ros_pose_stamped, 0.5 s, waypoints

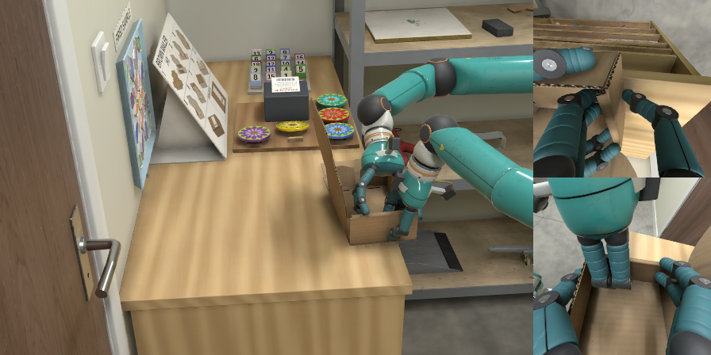R 582 66 57, -4 81 -58, 96 19 21, 99, tips 0 -59 145, 12 59 145, -12 55 147. L 583 91 26, 31 -11 -94, 1 99 -11, 8, tips 0 8 145, 12 -18 147, -12 -16 147. Base. Camera 820 1253 801, 0 -88 -48, -100 2 -4
right_pose: {position: {x: 0.5817, y: 0.0664, z: 0.0566}, orientation: {x: -0.528, y: -0.714, z: -0.357, w: 0.288}}
right_gripper: {position: 0.0987}
right_thumb: {thumb_x: 0.0000, thumb_y: -0.0588, thumb_z: 0.1449}
right_index: {index_x: 0.0115, index_y: 0.0589, index_z: 0.1453}
right_middle: {middle_x: -0.0115, middle_y: 0.0552, middle_z: 0.1468}
left_pose: {position: {x: 0.5826, y: 0.0913, z: 0.0261}, orientation: {x: -0.003, y: 0.986, z: -0.057, w: 0.158}}
left_gripper: {position: 0.0079}
left_thumb: {thumb_x: 0.0000, thumb_y: 0.0081, thumb_z: 0.1451}
left_index: {index_x: 0.0115, index_y: -0.0177, index_z: 0.1471}
left_middle: {middle_x: -0.0115, middle_y: -0.0160, middle_z: 0.1468}
base: {forward: 0.0000, left: 0.0000, turn_left: 0.000}

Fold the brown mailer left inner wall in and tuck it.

right_pose: {position: {x: 0.5839, y: 0.0638, z: 0.0376}, orientation: {x: -0.545, y: -0.711, z: -0.329, w: 0.297}}
right_gripper: {position: 0.0849}
right_thumb: {thumb_x: 0.0000, thumb_y: -0.0547, thumb_z: 0.1463}
right_index: {index_x: 0.0115, index_y: 0.0522, index_z: 0.1485}
right_middle: {middle_x: -0.0115, middle_y: 0.0555, middle_z: 0.1467}
left_pose: {position: {x: 0.5836, y: 0.0916, z: 0.0252}, orientation: {x: -0.003, y: 0.986, z: -0.057, w: 0.156}}
left_gripper: {position: 0.0210}
left_thumb: {thumb_x: 0.0000, thumb_y: 0.0191, thumb_z: 0.1450}
left_index: {index_x: 0.0115, index_y: -0.0181, index_z: 0.1471}
left_middle: {middle_x: -0.0115, middle_y: -0.0176, middle_z: 0.1465}
base: {forward: 0.0001, left: 0.0003, turn_left: 0.000}
